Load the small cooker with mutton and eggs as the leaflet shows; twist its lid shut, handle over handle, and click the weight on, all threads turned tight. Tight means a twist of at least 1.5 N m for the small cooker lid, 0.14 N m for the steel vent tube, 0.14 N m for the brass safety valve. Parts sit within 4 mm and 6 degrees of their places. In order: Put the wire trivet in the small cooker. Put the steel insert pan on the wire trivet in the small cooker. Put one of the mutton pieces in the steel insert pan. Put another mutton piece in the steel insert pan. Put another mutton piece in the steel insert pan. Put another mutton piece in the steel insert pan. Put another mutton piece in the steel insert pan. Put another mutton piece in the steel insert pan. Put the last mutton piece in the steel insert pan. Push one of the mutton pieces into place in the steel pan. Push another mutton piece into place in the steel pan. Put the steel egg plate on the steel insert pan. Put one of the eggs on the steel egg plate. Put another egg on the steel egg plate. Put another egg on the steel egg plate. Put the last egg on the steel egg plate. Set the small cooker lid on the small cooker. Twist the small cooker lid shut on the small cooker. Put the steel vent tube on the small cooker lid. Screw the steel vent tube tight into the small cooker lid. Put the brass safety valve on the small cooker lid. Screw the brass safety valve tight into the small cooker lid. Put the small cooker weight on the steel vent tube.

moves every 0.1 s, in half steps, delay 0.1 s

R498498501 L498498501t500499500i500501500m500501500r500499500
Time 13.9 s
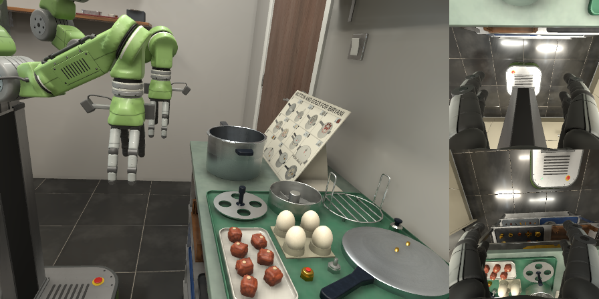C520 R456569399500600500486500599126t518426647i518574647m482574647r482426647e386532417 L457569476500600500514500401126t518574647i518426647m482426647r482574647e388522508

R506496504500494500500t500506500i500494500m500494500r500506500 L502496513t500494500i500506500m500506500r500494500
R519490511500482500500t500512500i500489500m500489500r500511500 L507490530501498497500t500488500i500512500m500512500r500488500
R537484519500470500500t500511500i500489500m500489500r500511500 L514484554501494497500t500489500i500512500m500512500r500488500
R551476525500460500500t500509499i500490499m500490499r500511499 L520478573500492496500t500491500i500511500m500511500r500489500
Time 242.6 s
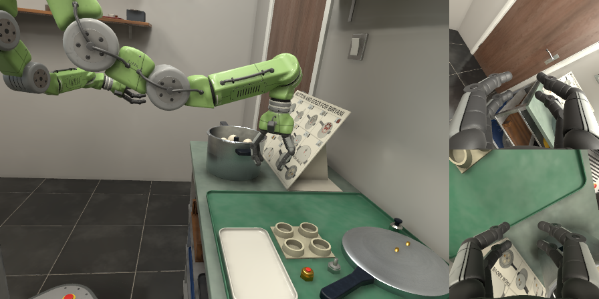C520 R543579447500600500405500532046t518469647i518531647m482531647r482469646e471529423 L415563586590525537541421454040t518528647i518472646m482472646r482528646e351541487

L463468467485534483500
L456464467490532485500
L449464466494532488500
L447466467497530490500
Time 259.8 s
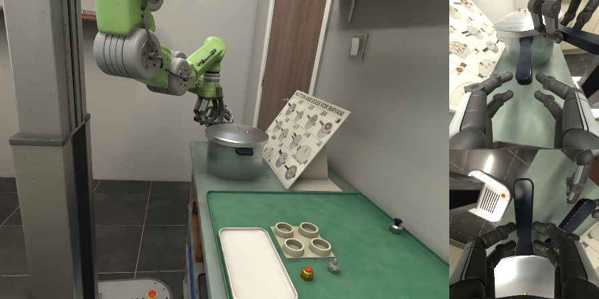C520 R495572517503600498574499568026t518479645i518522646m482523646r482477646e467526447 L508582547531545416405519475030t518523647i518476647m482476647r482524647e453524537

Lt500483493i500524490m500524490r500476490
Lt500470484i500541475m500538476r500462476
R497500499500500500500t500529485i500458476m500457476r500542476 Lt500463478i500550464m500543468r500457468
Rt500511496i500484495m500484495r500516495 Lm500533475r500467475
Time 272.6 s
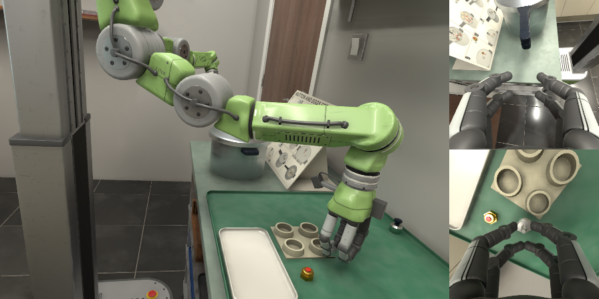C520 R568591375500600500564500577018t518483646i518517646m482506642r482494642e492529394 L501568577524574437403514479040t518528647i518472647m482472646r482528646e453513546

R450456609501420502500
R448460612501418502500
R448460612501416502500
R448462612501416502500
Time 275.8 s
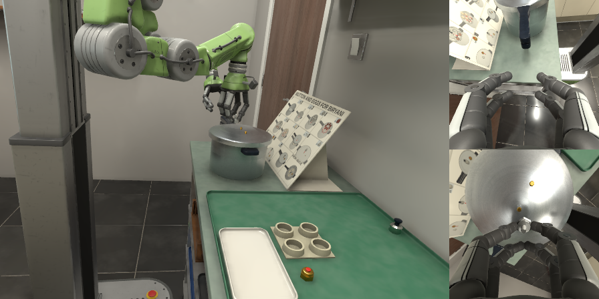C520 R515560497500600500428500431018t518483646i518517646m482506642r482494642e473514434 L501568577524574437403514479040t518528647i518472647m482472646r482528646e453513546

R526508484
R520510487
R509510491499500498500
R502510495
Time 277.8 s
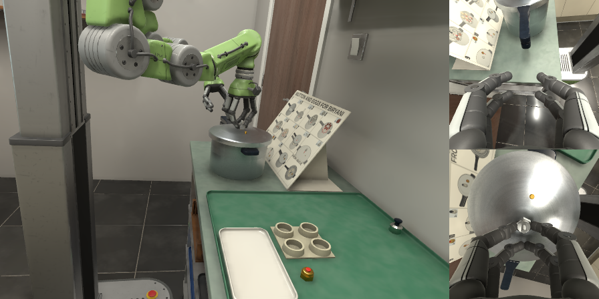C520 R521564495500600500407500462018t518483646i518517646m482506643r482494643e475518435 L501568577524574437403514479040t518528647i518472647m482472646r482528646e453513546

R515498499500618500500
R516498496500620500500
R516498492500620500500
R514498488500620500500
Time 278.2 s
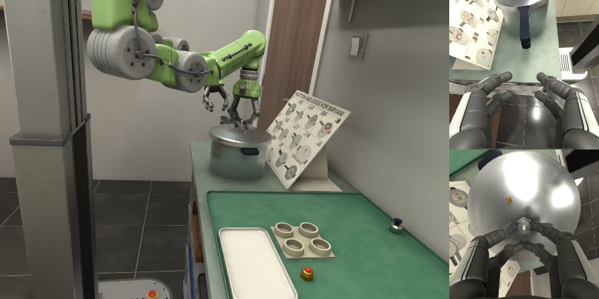C520 R525564495499600500410500543018t518484646i518518646m482506643r482494643e478522437 L501568577524574437403514479040t518528647i518472647m482472646r482528646e453513546

R511498486499620498500t501513495i500483494m500494497e506514499
R509498482499618498500e504508494
R505498479500618500500e500504491
R502498479500618500500e499502489
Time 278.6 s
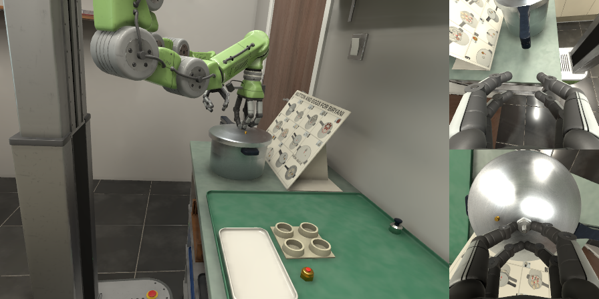C520 R527564492500600500472500596018t519484646i518518647m482506643r482494643e479524436 L501568577524574437403514479040t518528647i518472647m482472646r482528646e453513546

R498498479500620500500e497502490
R494498480500620500500e495502489
R491498482500620500500e493500490
R487498484500616500500e490500489
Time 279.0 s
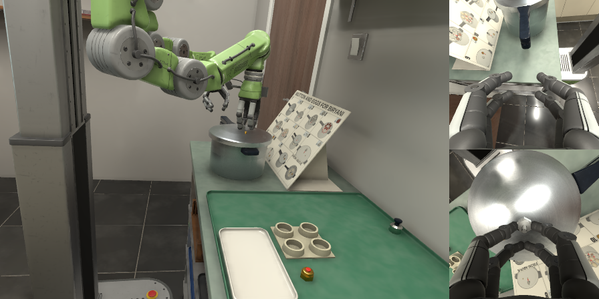C520 R527564489500600500552500585018t519484646i518518647m482506643r482494643e478524433 L501568577524574437403514479040t518528647i518472647m482472646r482528646e453512546

R486498487500604500500e491502491
R488498490500584500500t500510496i500486495m500495498r500505498e495506496
R493496495500550500500t500503499i500495499m500498500r500502500e498504501
R496494497500520500500t500499500i500501500m500501500r500499500e501500502
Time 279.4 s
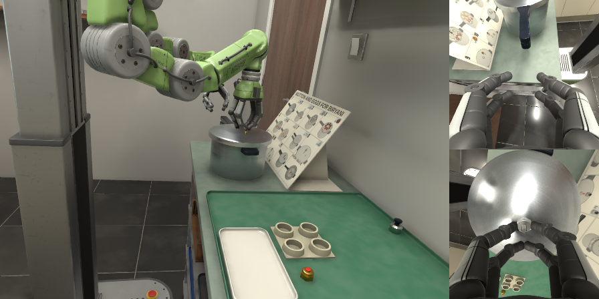C520 R525564487500600500591500542019t519483646i518518647m482506643r482493643e476526432 L501568577524574437403514479040t518528647i518472647m482472646r482528646e453513546

R497492499t500499500m500501500r500499500
R499490498500494500500t500499500i500502500m500502500r500498500
R502492499500468500500t500498500i500503500m500502500r500498500
R505496502500438500500t500497500m500505500r500495500
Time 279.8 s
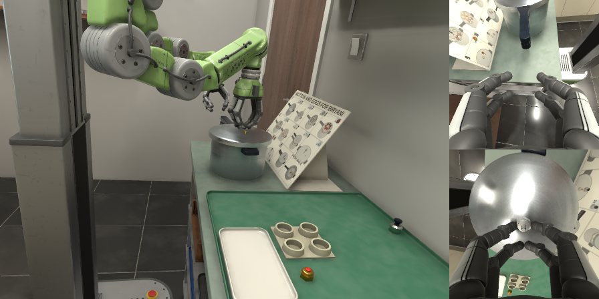C520 R525563487500600500588500548023t519481647i518520647m482508643r482491643e476524432 L501568577524574437403514479040t518528647i518472647m482472646r482528646e454513546

R508498507500408500500t500498500m500509502r500491502
R510498511500390500500m500510503r500490503
R507498514500382500500m500509503r500492503
R503498514502380499500r500495502
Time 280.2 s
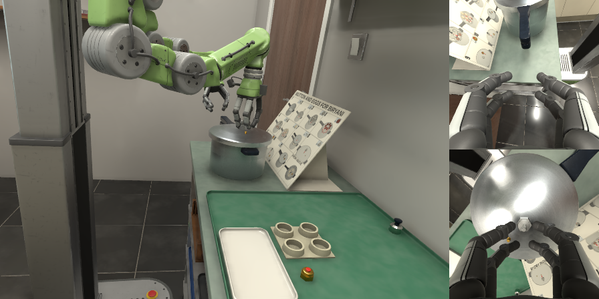C520 R527563490500600499535501594027t519479647i518522647m482518646r482482646e478520434 L501568577524574437403514479040t518528647i518472647m482472646r482528646e454513546

R498498514502378499500t500499500m500503501r500497501
R496498513500378500500m500502500
R494498514500380500500
R489498513500380500500m500501500r500499500
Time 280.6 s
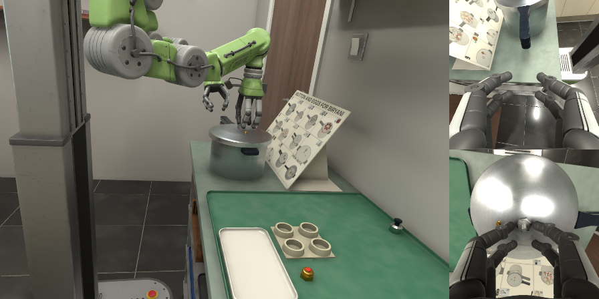C520 R527563493500600500452500588028t519478647i518522647m482521646r482479647e478516435 L501568577524574437403514479040t518528647i518472647m482472646r482528646e453513546

R485498510500380500500
R483498506500378500500
R482498505500380500500
R480498501502380499500
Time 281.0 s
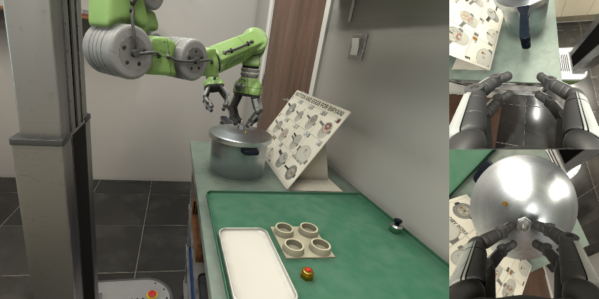C520 R524563495500600499402500522028t519478647i518522647m482521646r482479647e477512436 L501568577524574437403514479040t518528647i518472647m482472646r482528646e453513546

R480498497502380499500
R480500492500378500500e489498492
R483500489500378500500e492506493
R486498485500380500500e494510492
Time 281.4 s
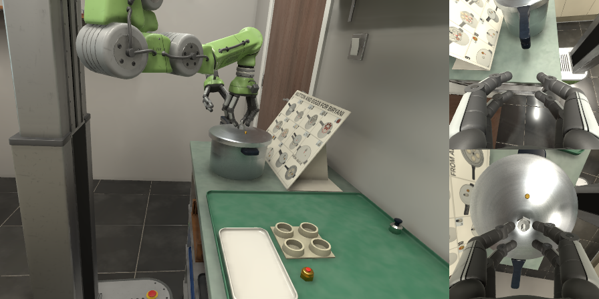C520 R520563495500600500419500441028t519478647i518522647m482521646r482479647e474512433 L501568577524574437403514479040t518528647i518472647m482472646r482528646e453513546

R489498483500380500500e493508490
R491498482500380500500e495510489
R494498480500380500500e495512491 Le501498502
R498498479500378500500e497512490 Le501496502
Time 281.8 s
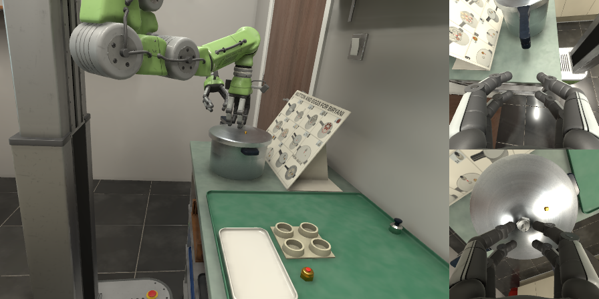C520 R519562492500600500490500400028t519478647i518522647m482521646r482479647e472514431 L501568577524574437403514479040t518528647i518472647m482472646r482528646e454513546

R501500479500378500500
R504500482500382500500
R505502484500396500500
R507504487500416500500t500503500i500496500m500498500r500503500
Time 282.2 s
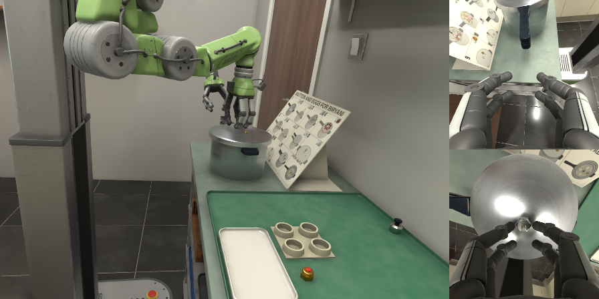C520 R520563488500600500566500425028t519478647i518522647m482521646r482479647e472512429 L501568577524574437403514479040t518528647i518472647m482472646r482528646e454512546

R503508492500450500500t500505500i500494500m500495500r500505500
R500506496t500505500r500505500
R498504496500496500500t500505500i500495499m500495500r500505500
R497502499500504500500t500503499i500495498m500497499r500503499
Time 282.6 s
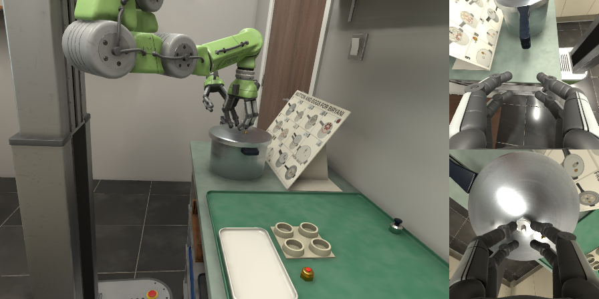C520 R520564488500600500581500441020t519482647i518518647m482517646r482484647e472512428 L501568577524574437403514479040t518528647i518472647m482472646r482528646e454512546

R496502500500532500500t500507497i500488495m500491497r500509496
R491502505500564500500t500512495i500481492m500486494r500515493
R491502509500592500500t500513495i500480492m500486494r500514494
R490502512500610500500t500514495r500510496
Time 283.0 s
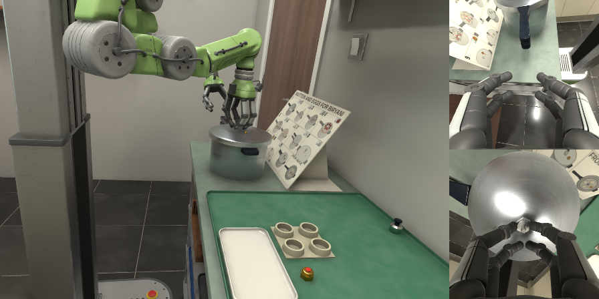C520 R519564489500600500553500415018t519483646i518517646m482507643r482494642e472514429 L501568577524574437403514479040t518528647i518472647m482472646r482528646e454512546

R494500514500620500500
R497502515500622500500
R501502515500622500500
R506502515500622500500
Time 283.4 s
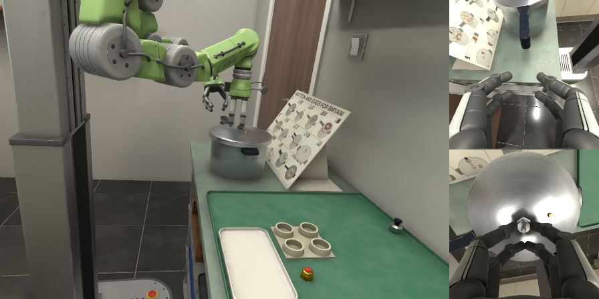C520 R519564492500600500473500404018t519483646i518517646m482507643r482495642e473518432 L501568577524574437403514479040t518528647i518472647m482472646r482528646e454512546

R509500513500622500500
R512500510500622500500
R514502506501622502500
R515502503501622502500
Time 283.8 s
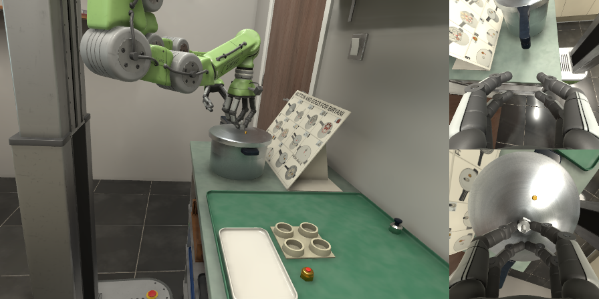C520 R521564495500600500409500458018t518483646i518517646m482507643r482495642e476522436 L501568577524574437403514479040t518528647i518472647m482472646r482528646e454512546

R517500498500622500500
R516502496500620500500e513508507
R516502492500620500500e510500502
R514500488500622500500
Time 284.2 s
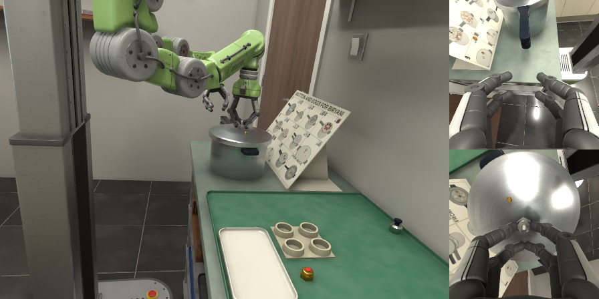C520 R525564495500600500408500540018t518483646i518517646m482507643r482495642e478524437 L501568577524574437403514479040t518528647i518472647m482472646r482528646e454512546

R512502485500622500500e505504497
R509502482500620500500e504502494
R505502479500620500500e500500491
R502502479500622500500e498504492
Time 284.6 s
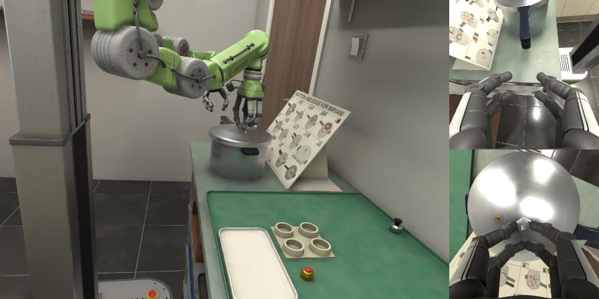C520 R527564493500600500470500595018t518483646i518517646m482507643r482495642e479524436 L501568577524574437403514479040t518528647i518472647m482472646r482528646e454512546

R498500479500622500500e496504488
R495500478499622498500e494502488
R492502480499620498500
R488502481500618500500
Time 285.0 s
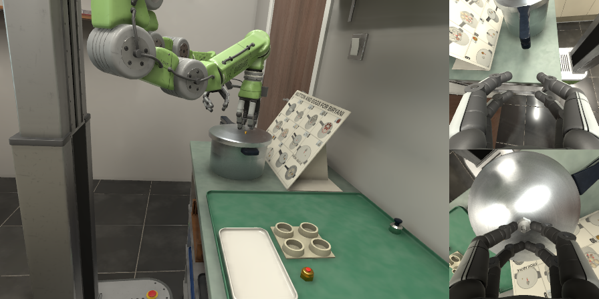C520 R527564489500600500552500585018t519483646i518517646m482507643r482495642e478525434 L501568577524574437403514479040t518528647i518472647m482472646r482528646e454512546

R488502486500604500500
R487502489500586500500
R492500493500550500500
R495502496500520500500
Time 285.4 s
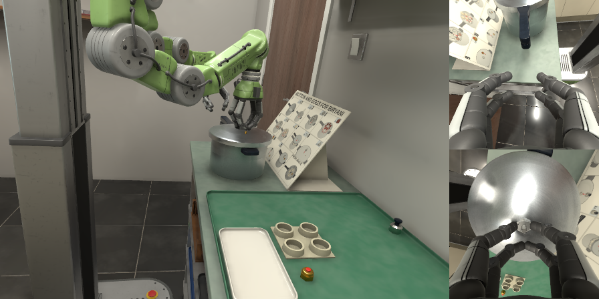C520 R525564487500600500591500542018t519483646i518517646m482507643r482495642e477529433 L501568577524574437403514479040t518528647i518472647m482472646r482528646e454512546

hold
hold
R498498496t500510496i500485495m500495498r500505498
Rt500503499i500495499m500498500r500502500
R498496496t500499500i500501500m500501500r500499500
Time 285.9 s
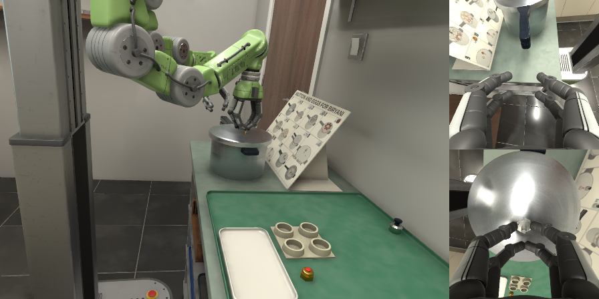C520 R525564487500600500592500540018t519483646i518517647m482507643r482495642e477529433 L501568577524574437403514479040t518528647i518472647m482472646r482528646e454512546

R499492498499494498500t500499500m500501500r500499500e500486500 Le501502502
R502492499500468500500t500498500i500501500m500502500r500498500
R506492504500436500500t500498500i500502500m500502500r500498500
R508498507500408500500t500497500i500503500m500507501r500492501
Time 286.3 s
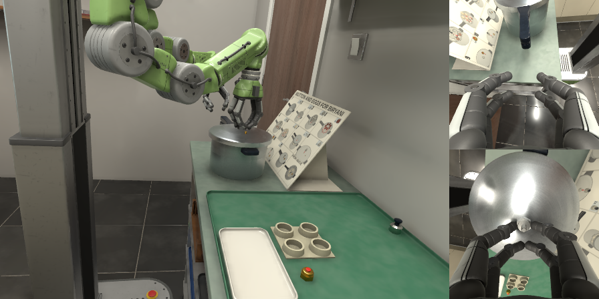C520 R525563487500600500585501553022t519481647i518519647m482509643r482493643e477526433 L501568577524574437403514479040t518528647i518472647m482472646r482528646e454512546

R508496512502390499500
R507498514500382500500m500508502r500491502
R506498515500380500500m500506502r500493502
R499498516500378500500m500505502r500494502
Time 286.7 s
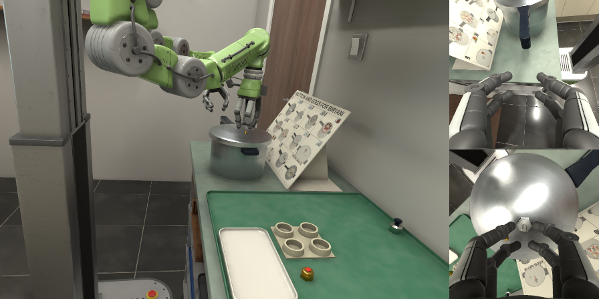C520 R527563490500600499524501597027t519479647i518521647m482516645r482484644e479522435 L501568577524574437403514479040t518528647i518472647m482472646r482528646e454512546

R496498513502378499500m500504501r500496502
R491498514502380499500r500497501
R489498513500380500500
R485498510500380500500
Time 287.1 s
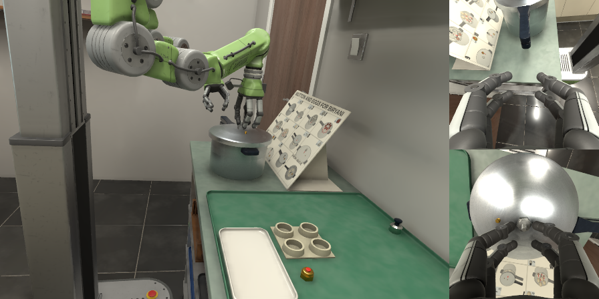C520 R526563494500600500443500582027t519479647i518522647m482521646r482479646e478518436 L501568577524574437403514479040t518528647i518472647m482472646r482528646e454512546

R483498506500380500500
R481500503500380500500
R482498500500380500500
R482498496500380500500
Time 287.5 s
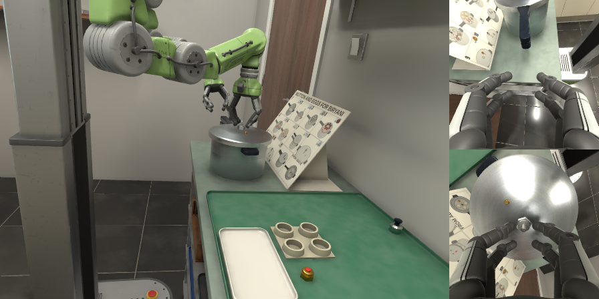C520 R523563495500600500401500512027t519479647i518522647m482521646r482479646e476514435 L501568577524574437403514479040t518528647i518472647m482472646r482528646e454512546

R480498492500380500500
R481500489500380500500
R484500486500378500500e489498488
R487498484501378502500e492508488
